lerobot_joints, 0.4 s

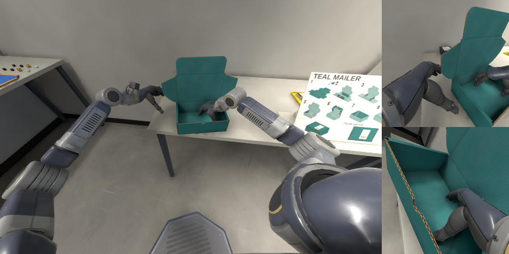R joints 56 68 -79 89 64 -62 6, 572 -233 795, 3 0 -100, 92 40 3, 96, tips 16 -9 122, 21 106 124, 4 107 125, -13 106 122, -28 105 102. L joints 25 69 -64 68 87 -46 16, 640 -20 909, -5 -68 -73, -91 33 -24, 96, tips 15 12 123, 21 -106 124, 4 -107 125, -13 -106 122, -27 -103 103. Torso joints 435. Base. Camera 107 -19 1294, 65 -17 -74, -25 -97 0
{"right_j1.pos": 56.0, "right_j2.pos": 68.4, "right_j3.pos": -78.9, "right_j4.pos": 88.8, "right_j5.pos": 63.7, "right_j6.pos": -61.6, "right_j7.pos": 5.9, "right_grip.pos": 100, "right_thumb_x.pos": 15.7, "right_thumb_y.pos": -9.1, "right_thumb_z.pos": 122.3, "right_index_x.pos": 21.2, "right_index_y.pos": 106.1, "right_index_z.pos": 124.0, "right_middle_x.pos": 3.8, "right_middle_y.pos": 106.7, "right_middle_z.pos": 125.2, "right_ring_x.pos": -12.7, "right_ring_y.pos": 106.5, "right_ring_z.pos": 121.8, "right_little_x.pos": -28.3, "right_little_y.pos": 104.6, "right_little_z.pos": 102.1, "left_j1.pos": 24.9, "left_j2.pos": 69.3, "left_j3.pos": -63.8, "left_j4.pos": 67.9, "left_j5.pos": 87.0, "left_j6.pos": -45.7, "left_j7.pos": 15.8, "left_grip.pos": 100, "left_thumb_x.pos": 15.5, "left_thumb_y.pos": 12.5, "left_thumb_z.pos": 122.9, "left_index_x.pos": 21.2, "left_index_y.pos": -106.1, "left_index_z.pos": 124.1, "left_middle_x.pos": 4.3, "left_middle_y.pos": -106.8, "left_middle_z.pos": 125.1, "left_ring_x.pos": -12.7, "left_ring_y.pos": -106.5, "left_ring_z.pos": 122.1, "left_little_x.pos": -27.5, "left_little_y.pos": -102.9, "left_little_z.pos": 103.0, "t1.pos": 434.6, "forward.pos": 0.0, "left.pos": 0.0, "turn_left.pos": 0.0}

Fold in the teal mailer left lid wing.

{"right_j1.pos": 55.9, "right_j2.pos": 67.6, "right_j3.pos": -79.7, "right_j4.pos": 87.9, "right_j5.pos": 63.4, "right_j6.pos": -61.2, "right_j7.pos": 5.4, "right_grip.pos": 100, "right_thumb_x.pos": 15.2, "right_thumb_y.pos": -7.7, "right_thumb_z.pos": 122.5, "right_index_x.pos": 21.1, "right_index_y.pos": 105.6, "right_index_z.pos": 123.8, "right_middle_x.pos": 3.8, "right_middle_y.pos": 106.7, "right_middle_z.pos": 126.2, "right_ring_x.pos": -12.7, "right_ring_y.pos": 106.6, "right_ring_z.pos": 121.8, "right_little_x.pos": -28.3, "right_little_y.pos": 104.7, "right_little_z.pos": 102.1, "left_j1.pos": 29.2, "left_j2.pos": 71.3, "left_j3.pos": -70.7, "left_j4.pos": 82.1, "left_j5.pos": 74.5, "left_j6.pos": -45.5, "left_j7.pos": 28.3, "left_grip.pos": 100, "left_thumb_x.pos": 15.3, "left_thumb_y.pos": 12.3, "left_thumb_z.pos": 122.6, "left_index_x.pos": 21.4, "left_index_y.pos": -105.8, "left_index_z.pos": 124.3, "left_middle_x.pos": 4.2, "left_middle_y.pos": -106.9, "left_middle_z.pos": 125.0, "left_ring_x.pos": -12.7, "left_ring_y.pos": -106.6, "left_ring_z.pos": 122.1, "left_little_x.pos": -27.8, "left_little_y.pos": -104.2, "left_little_z.pos": 102.2, "t1.pos": 434.6, "forward.pos": 0.0, "left.pos": 0.0, "turn_left.pos": 0.0}
